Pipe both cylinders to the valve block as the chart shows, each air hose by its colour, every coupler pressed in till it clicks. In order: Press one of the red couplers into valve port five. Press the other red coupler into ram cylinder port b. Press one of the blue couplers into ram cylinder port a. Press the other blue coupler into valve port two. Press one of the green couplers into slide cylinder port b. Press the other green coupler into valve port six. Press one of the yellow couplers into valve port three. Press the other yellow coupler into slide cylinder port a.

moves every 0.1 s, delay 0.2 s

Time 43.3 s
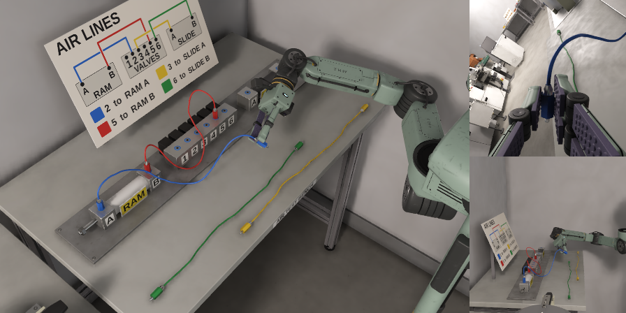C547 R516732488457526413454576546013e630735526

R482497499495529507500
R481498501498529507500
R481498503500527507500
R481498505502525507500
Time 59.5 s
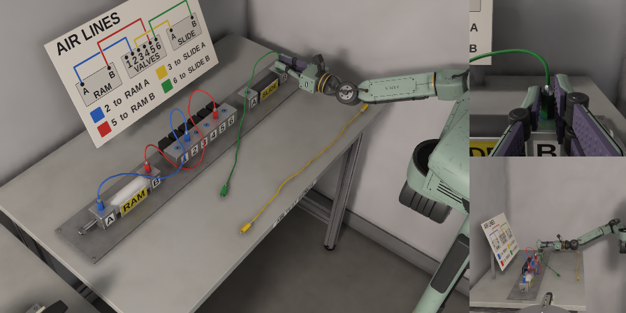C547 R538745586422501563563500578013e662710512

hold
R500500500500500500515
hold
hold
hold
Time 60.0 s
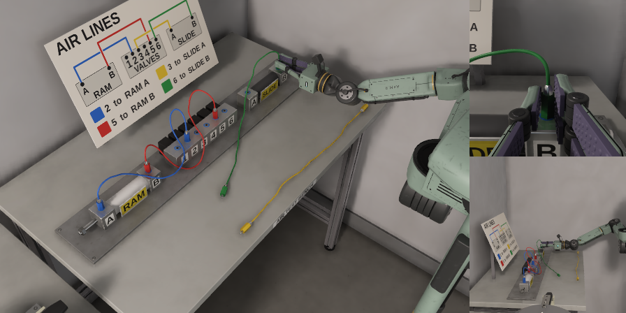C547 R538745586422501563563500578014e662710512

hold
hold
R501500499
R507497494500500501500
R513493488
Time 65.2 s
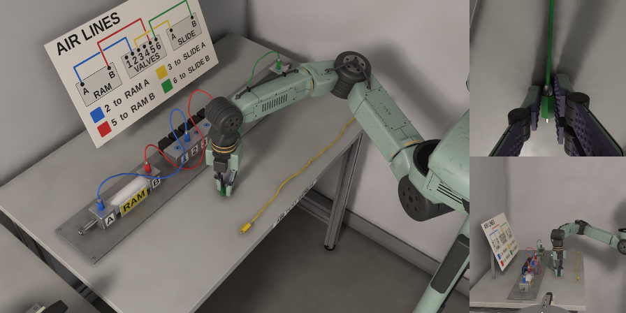C547 R494761472500600500597500475014e573703516

R500496500
R500492501501500500500
R502487508506496503500e507486499
R505482517512491506500e515479500
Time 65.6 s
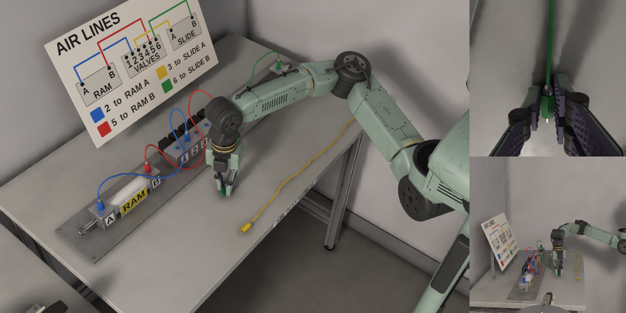C547 R494760472500600500597500475013e574703515

R509478525517488509500e524480504
R510474531520486512500e529491509
R511472535522487513500e535492510
R512472538522488514500e538498511
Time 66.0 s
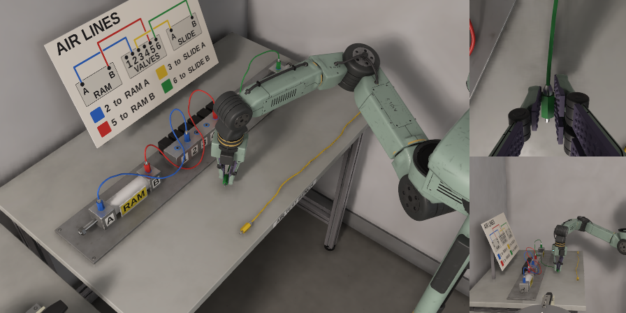C547 R496753478491599515598511486013e579696516

R512473539523491514500e540502512
R512474542523492515500
R511475544524493514500
R510478545525494513500e541510508
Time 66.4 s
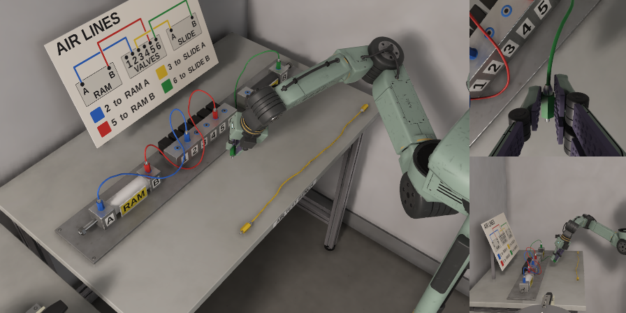C547 R501741494468585541595531510013e595696520

R507483545526494512500e536515507
R503489543527494510500
R498494539528493507500
R494500533528491504500
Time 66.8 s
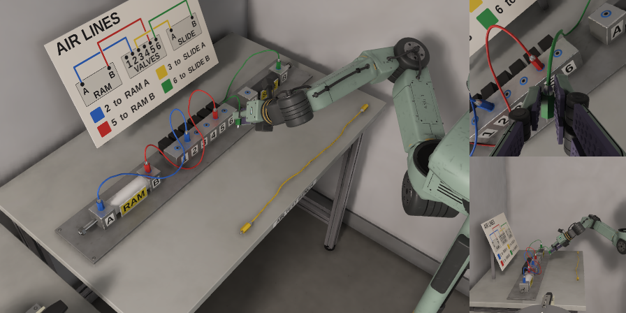C547 R505732512449559563586541532013e612698523

R490506528527490502500
R487510524526489501500
R484514519526487500500
R483516514524487499500
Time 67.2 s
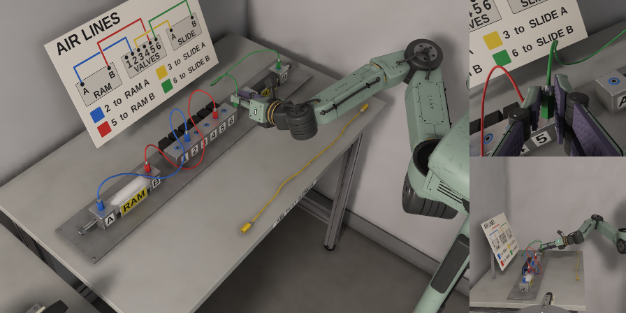C547 R503731527437527573578528556013e621699523

R485514510520488499500
R489511506513491499500
R495507503507496500500
R498503501502499500500
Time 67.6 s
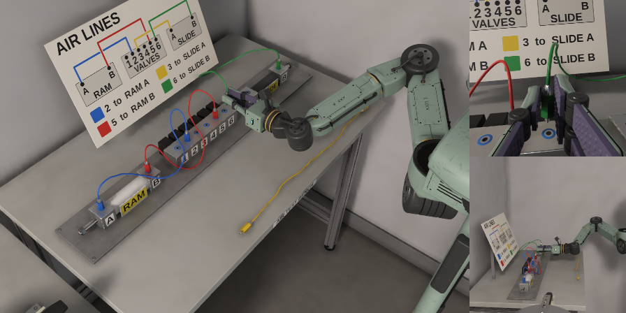C547 R497736533425503566566505575013e622704525

hold
hold
hold
R500507501
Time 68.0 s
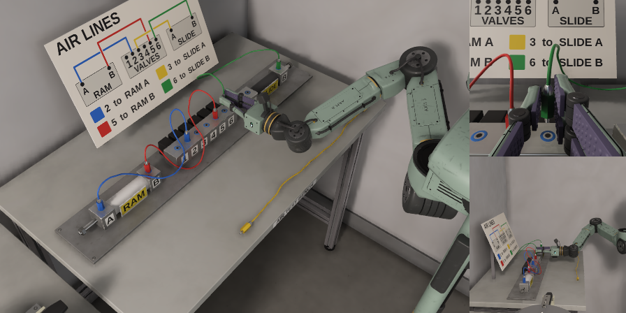C547 R495738534423500563563500577013e622706525

R500513501
R500514501
R500512500
R500509499
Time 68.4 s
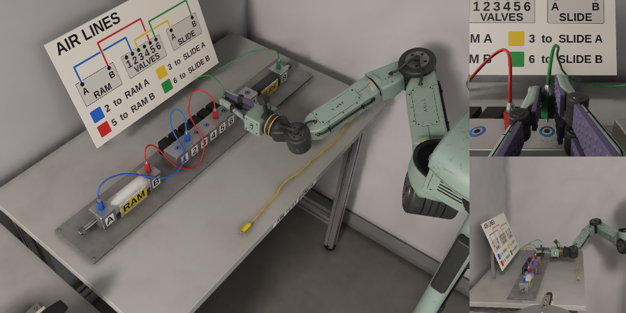C547 R495741534423500564564501577013e621708526

R500511499
R500514500
R500514500
R499514500
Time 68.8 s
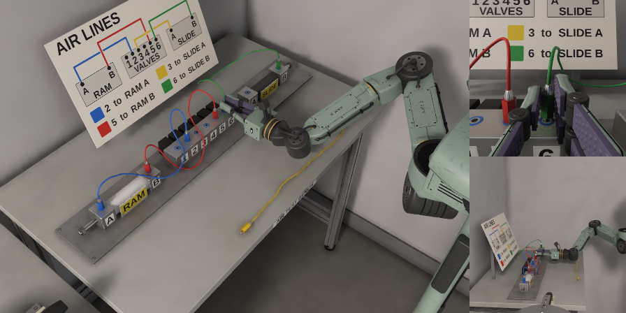C547 R496744534423498564564501577013e621711526

R499509501
R499504501
R499499501
R500498501e500490498
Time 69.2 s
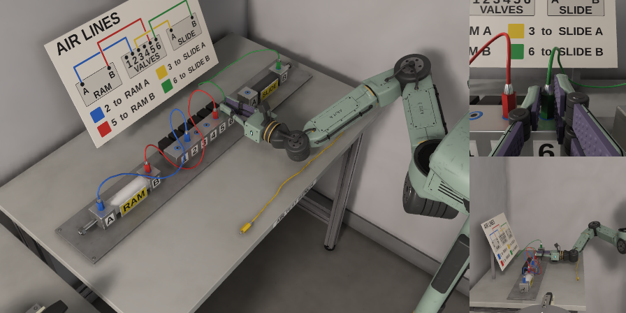C547 R496745534423497564564500577013e620713527

R500498500e500493499
R500498500
hold
R500500500
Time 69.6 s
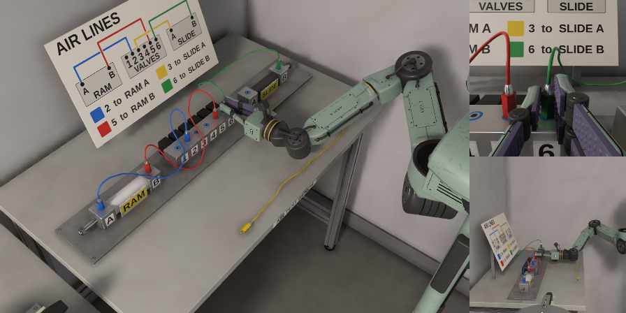C547 R496745534423500563563500577013e621710526

hold
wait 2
R500500500500500500515
hold
hold
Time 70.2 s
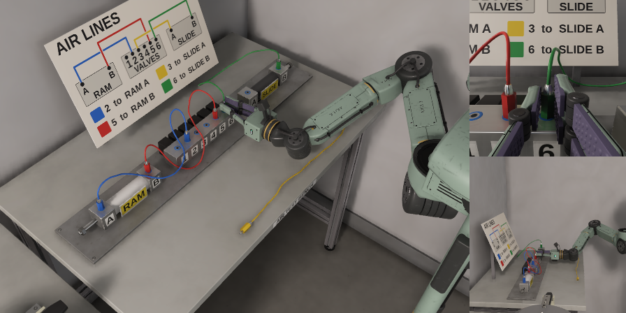C547 R496745534423500563563501577013e621710526

hold
hold
hold
R501500499
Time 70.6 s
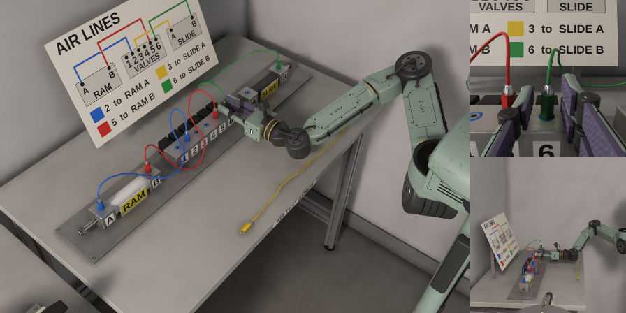C547 R496745534423500563563501577028e621710526

R507497495
R514493489
R515492487493500500500
R510493488484501499500
R507494488477502499500
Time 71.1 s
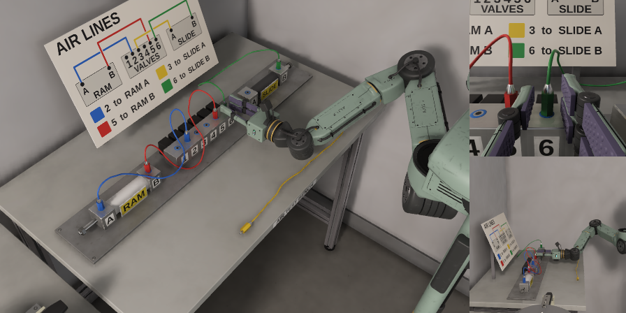C547 R498744532423500563563501577028e623709526

R507494485474502498500
R508494482473502497500
R509493479473503497500
R509494475474504496500e505492496
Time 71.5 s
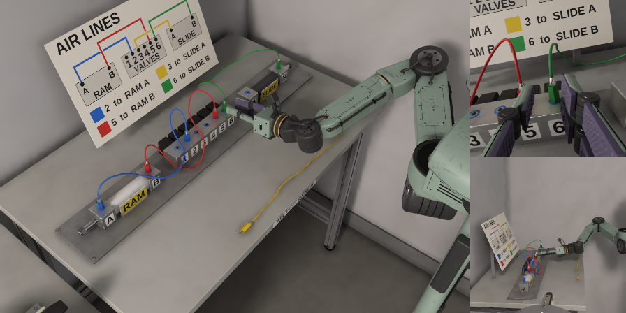C547 R502741526424520562565522573028e628704524

R509495471475504495500e500502500
R509496465475506494500e492497501
R509496460475508493500e483488499
R509498455476511491500e471490501
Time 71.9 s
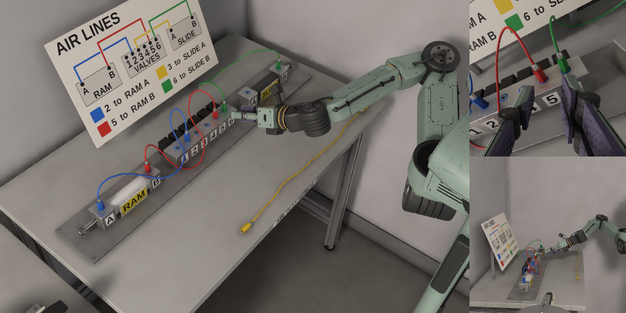C547 R506738516429546553570543557028e631700522

R509500452477513490500e458500504
R508503451479515489500e451497502
R506505451481517489500e449488497
R505506451482519489500e448483491
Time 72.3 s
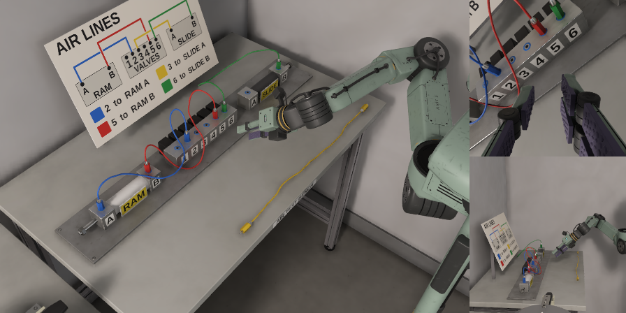C547 R510737498442570543582550529028e620697523

R504507454483519489500e451486489
R502509455483519489500e454490488
R501511455483520489500e455494487
R500514455483521489500e458499487
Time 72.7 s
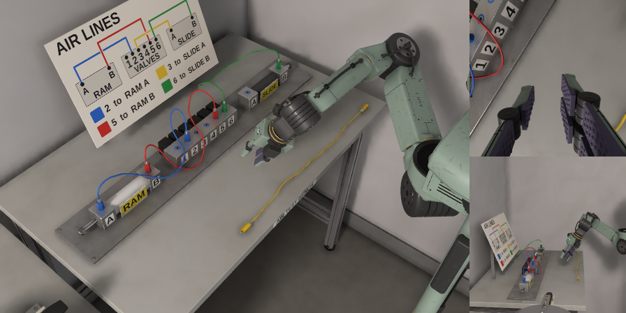C547 R513739478464587533591541494028e600692520

R498515457484521490500e462503488
R496518456484521491500e464507488
R495520457484520491500e467512490
R494520464487517492500e473512492
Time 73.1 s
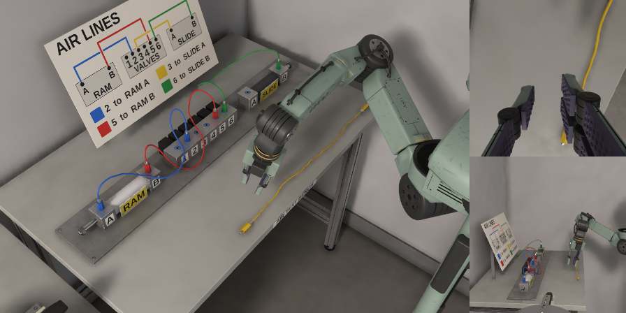C547 R513745459485597518589521459028e582691514

R494516474491512494500
R496510485494507497500
hold
hold
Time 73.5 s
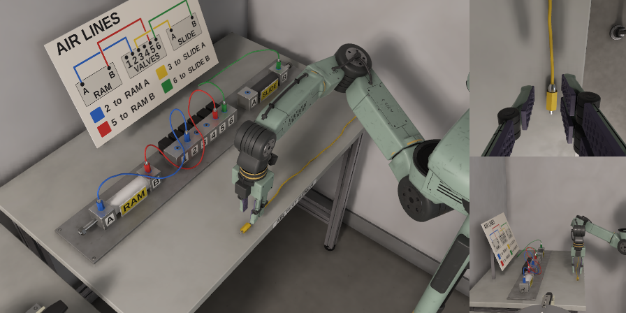C547 R510752444499600503577502437028e570695510

hold
R499511499500498501500
R498520499500497501500
R499520499
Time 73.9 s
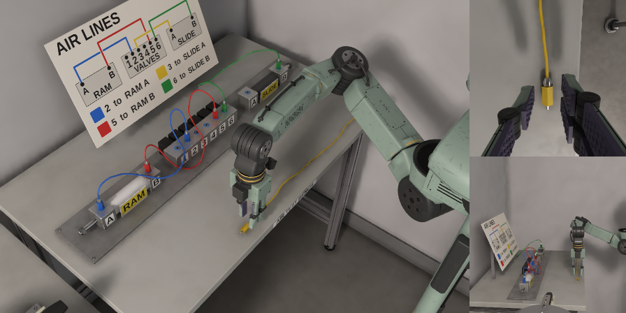C547 R510753442500600500576500435028e569696510

R499512500500499500472
R500506500
hold
hold
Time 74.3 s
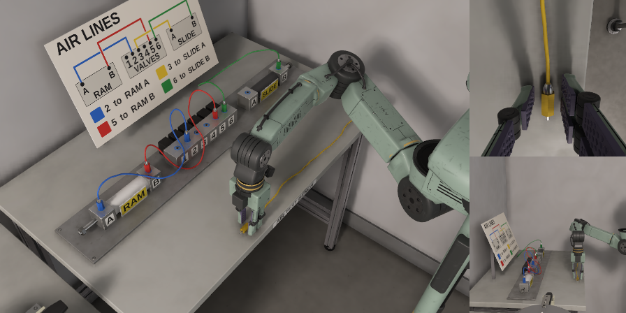C547 R509760442500600500577500437028e568700511

hold
hold
hold
hold
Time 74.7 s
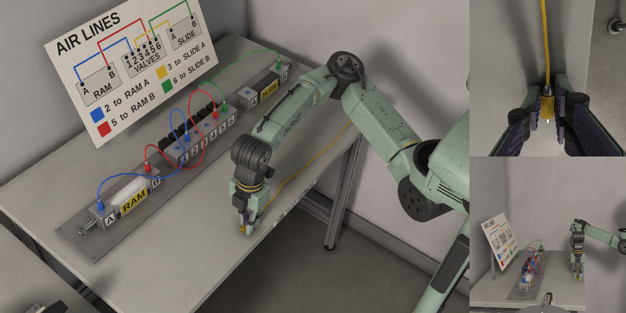C547 R509761442500600500577500437014e568700511

R500499500
R500496500
R498492502501499501500
R491488514506495504500e504487497
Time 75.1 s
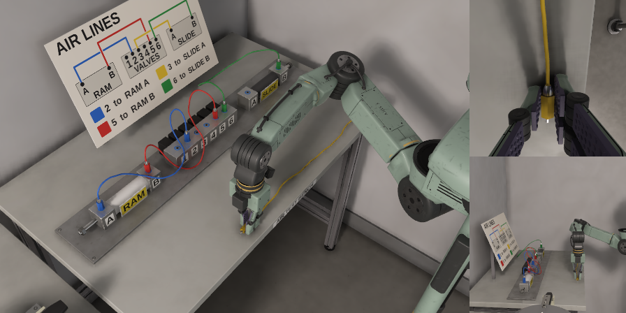C547 R509761442500600500578500437013e568700511

R483484527511490507500e507482497
R478480537515486509500e506491500
R477476542519483510500e507497503
R479475545521481510500
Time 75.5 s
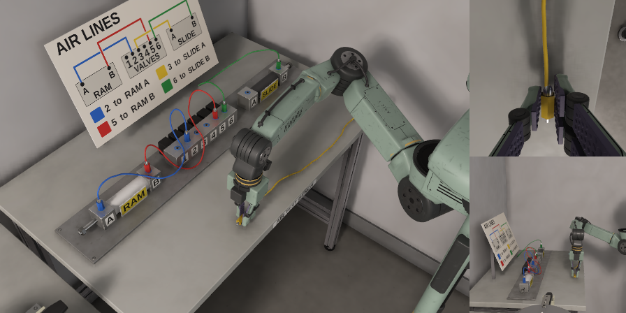C547 R506756447494600507582509443013e569696511

R482474543521481509500
R484473542522481509500e518492506
R486473542523482509500e519499509
R489475541523483508500
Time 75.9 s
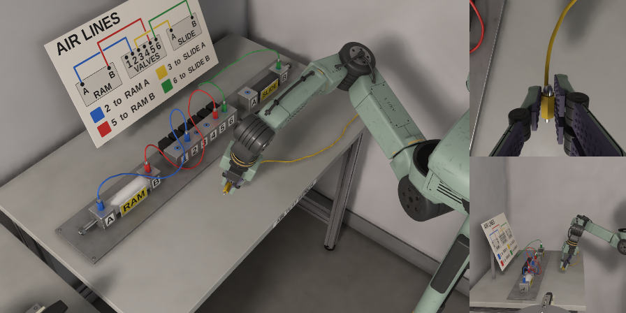C547 R497746465476592530590532471013e574693512

R491475540523484507500e524499510
R493477537524485507500e523504511
R493482536525486506500e524505511
R493486535526486506500e522510510
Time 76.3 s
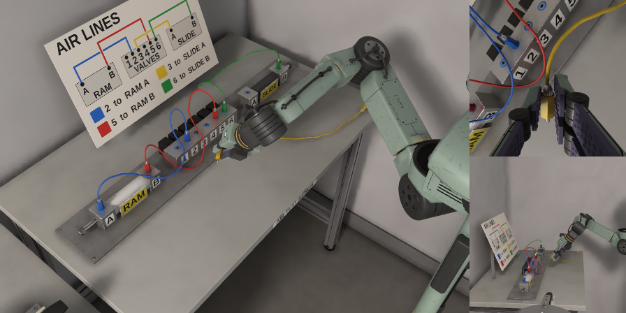C547 R492735483457575549589546508013e583692516

R493489532526487505500e522508509
R492494529527488504500e518512509
R491499526527489504500e515514508
R489505523527490503500e512509506
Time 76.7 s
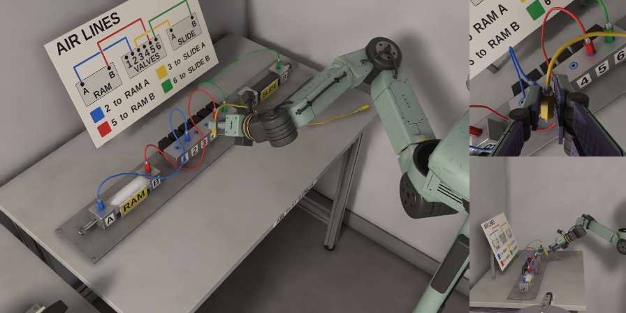C547 R489728497440551562580543541013e593695520

R488509521527490502500
R486513519528490501500
R485516517526491501500
R486516512521493500500
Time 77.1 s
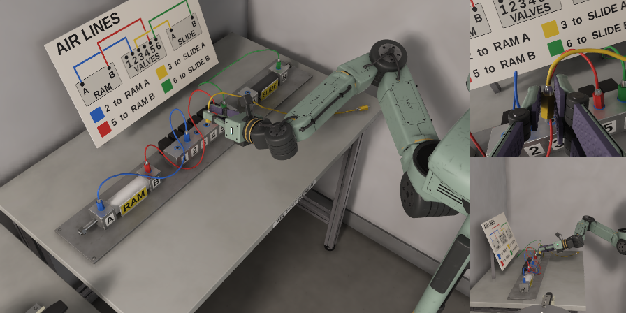C547 R485729507429522567570524567013e597699522

R489513509515496500500
R495507504508498500500
hold
hold
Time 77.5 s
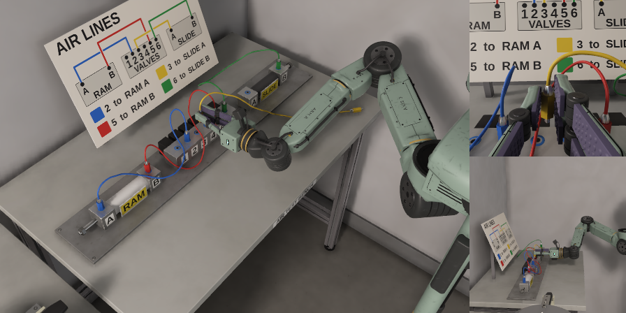C547 R479735513422501563563501578013e595701522

R500500500
hold
R500501500
R500506501
R500511501
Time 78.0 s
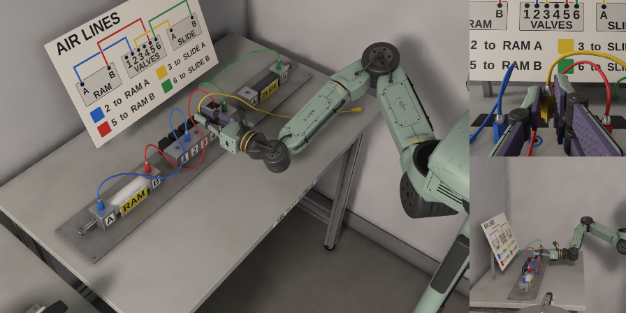C547 R479736513422500563563500578013e595701522

R500513501
R500513500
R498509498
R497505496
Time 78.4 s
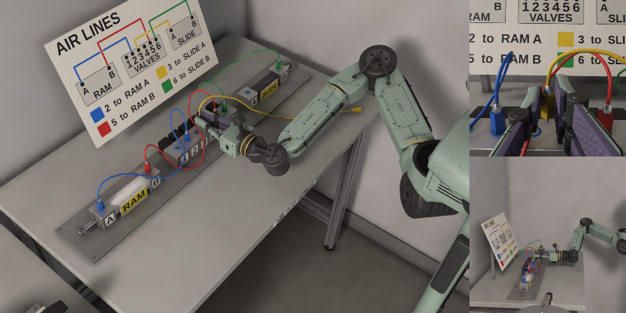C547 R479740514422500563563500578013e594703523

R495501494
R495500493
R495500494
R496500496e494497498
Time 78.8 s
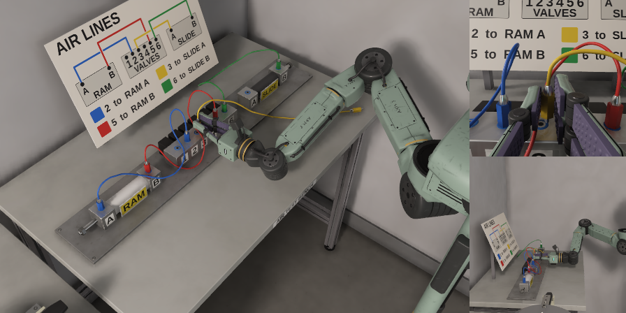C547 R477742512422500563563500578013e592705523

hold
R501500501
hold
hold
